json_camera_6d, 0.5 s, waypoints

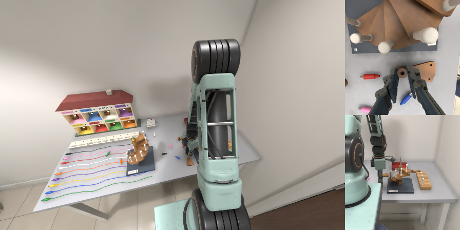R 105 253 764, 0 75 66, 42 60 -68, 20. Base. Camera 729, 0 -74 -67
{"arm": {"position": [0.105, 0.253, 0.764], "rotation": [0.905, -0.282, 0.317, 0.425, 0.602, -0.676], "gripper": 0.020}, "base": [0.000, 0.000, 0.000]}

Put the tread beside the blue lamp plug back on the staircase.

{"arm": {"position": [0.117, 0.152, 0.680], "rotation": [0.508, -0.575, 0.642, 0.862, 0.339, -0.378], "gripper": 0.000}, "base": [0.000, 0.000, 0.000]}
